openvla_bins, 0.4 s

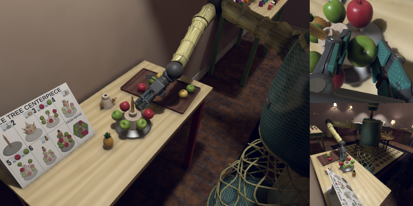R -68 5 1197, -71 70 11, 14 -1 99, 44. Camera 866, 3 -76 -65

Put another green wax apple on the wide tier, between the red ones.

127 132 129 128 128 128 82
